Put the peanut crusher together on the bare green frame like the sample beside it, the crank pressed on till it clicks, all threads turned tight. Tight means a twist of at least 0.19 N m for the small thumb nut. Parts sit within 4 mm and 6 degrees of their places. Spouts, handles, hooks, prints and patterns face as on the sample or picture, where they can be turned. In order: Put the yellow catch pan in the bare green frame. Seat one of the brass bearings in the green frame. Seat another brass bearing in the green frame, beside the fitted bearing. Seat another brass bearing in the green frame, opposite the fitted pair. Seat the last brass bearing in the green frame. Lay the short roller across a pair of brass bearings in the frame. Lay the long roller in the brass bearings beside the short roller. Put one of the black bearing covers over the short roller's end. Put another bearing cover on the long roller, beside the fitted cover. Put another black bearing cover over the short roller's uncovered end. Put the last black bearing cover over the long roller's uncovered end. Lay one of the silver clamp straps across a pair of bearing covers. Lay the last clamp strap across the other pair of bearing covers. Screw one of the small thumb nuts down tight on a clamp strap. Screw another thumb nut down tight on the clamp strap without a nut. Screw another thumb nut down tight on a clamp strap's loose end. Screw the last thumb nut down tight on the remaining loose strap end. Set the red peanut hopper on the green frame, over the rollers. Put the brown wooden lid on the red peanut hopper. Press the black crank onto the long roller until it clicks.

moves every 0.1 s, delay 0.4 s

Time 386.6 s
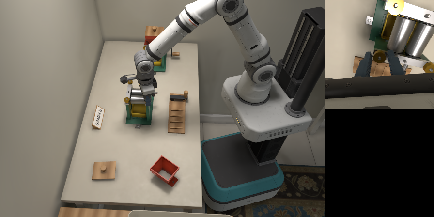C551 R481751466500600500451500587032e552636476

R499502499500442500500
R499502499500442500500
R499502499500446500468
R499502498500466500500
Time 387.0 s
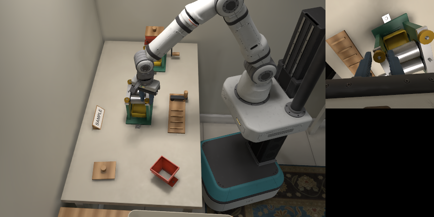C551 R480751466500600500402500520032e552636476

hold
R498501498500498500500
hold
hold
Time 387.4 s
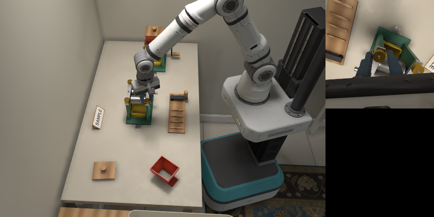C551 R481751466500600500413500451023e552636476

R498501498500523500500
R498501498500545500500
R498501498501554500500
R498501498501555500500
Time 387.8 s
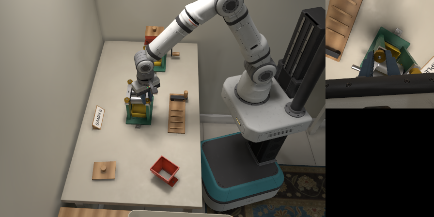C551 R481751466500600500414500449022e552636476

R498501498501555500500
R498501498501555500500
R498501498501555500500
R498501498501556500500
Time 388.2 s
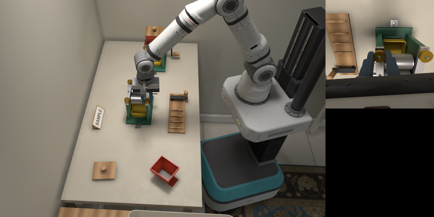C551 R481751466500600500401500517022e552636476

R498501498501556501500
R498501499501555501500
R498501499501555501500
R498501499501553500500
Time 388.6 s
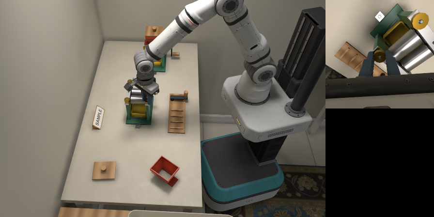C551 R481752466500600500443500582022e552636476

R498501499501538500500
R498501499501521500500
R498501499501513500500
R498501499501511500500
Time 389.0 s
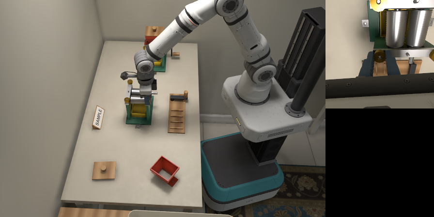C551 R481752466500600500524500597022e552636476

R498501499501511500500
R498501499501511500500
R498501499501511500500
R498501499501512500500
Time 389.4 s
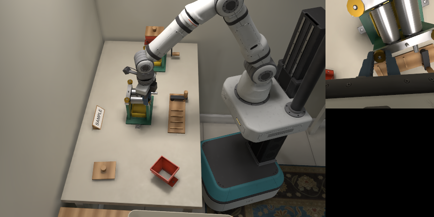C551 R481752466500600499539500592022e552636476

R498501499501512500500
R498501499501511500500
R498501499501511500500
R498501499501511500500
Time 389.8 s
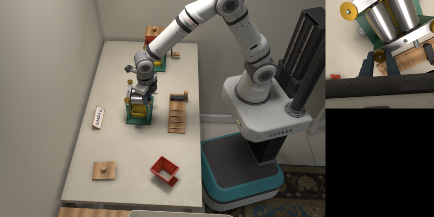C551 R481752466500600499552500586022e552636476

R498501499501511500500
R498501499501511500500
R498501499501511500500
R498501499501512500500
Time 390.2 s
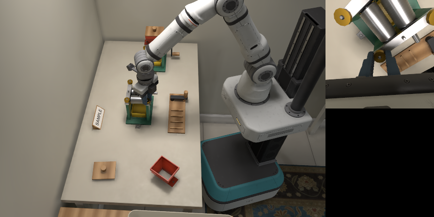C551 R481752466500600499564500577022e552636476

R498501499501512500500
R498501499501511500500
R498501499501511500500
R498501499501511500500
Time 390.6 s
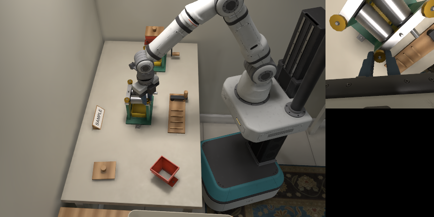C551 R481752466500600500575500567022e552636476

R498501499501512500500
R498501499501512500500
R499502499500496500500
hold
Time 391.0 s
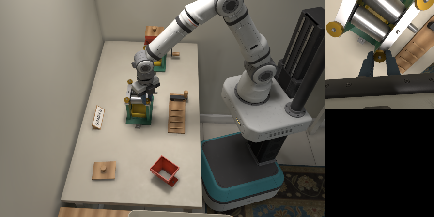C551 R481752466500600500582500557022e552636476

hold
hold
hold
R499502499500511500500
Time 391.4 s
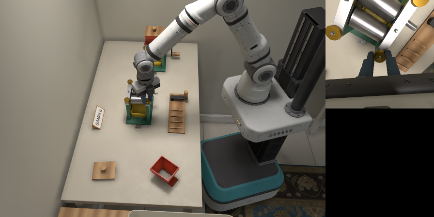C551 R481752466500600500582500557022e552636476

R499502499500520500500
R499502499501516500500
hold
hold
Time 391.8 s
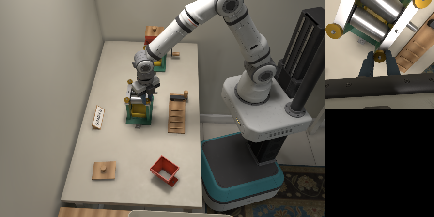C551 R481752466500600500585500553022e552636476

R499502499500502500500
hold
hold
R499502499500501500512
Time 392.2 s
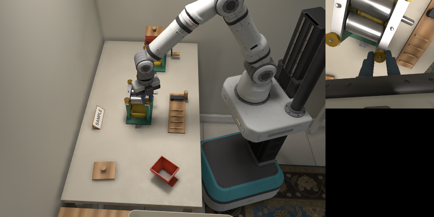C551 R481752466500600500591500541022e552636476

hold
hold
R500501498
R500500498
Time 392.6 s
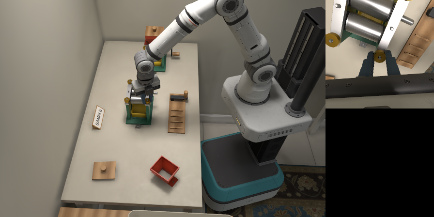C551 R481752466500600500591500540022e552636476

R499495498
R499489497500500500540
R502485488500498500540
R506485476501495499540
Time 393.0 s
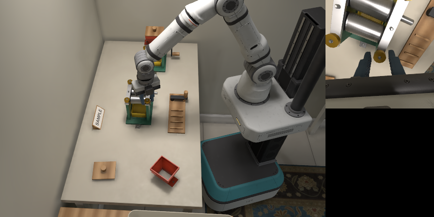C551 R481751466500600500592500540034e553636476

R510491460501492499540
R512497447500490500533
R515501439500489500500
R516504436500489500500
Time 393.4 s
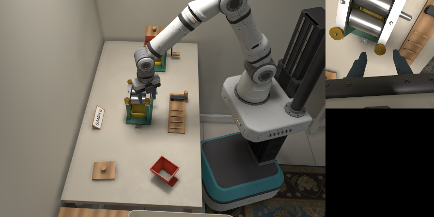C551 R482745461500600500590500543061e556634474

R515509436500489500500
R515512437500489499500
R515515438500489499500
R516518439499489500500
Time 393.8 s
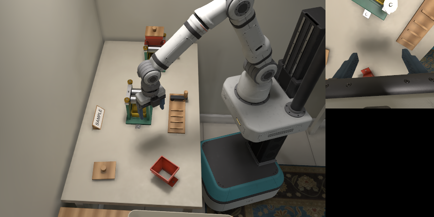C551 R488744437500600501583500556094e558635465

R515521442499489500500
R513524446499490500500
R509526459500492500500
R505524473500494500500
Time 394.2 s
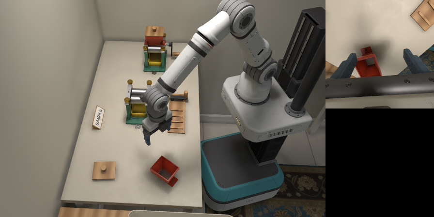C551 R495750411500600501572500569094e557639452

R502518486499496500500
R500513494
R500508498
hold
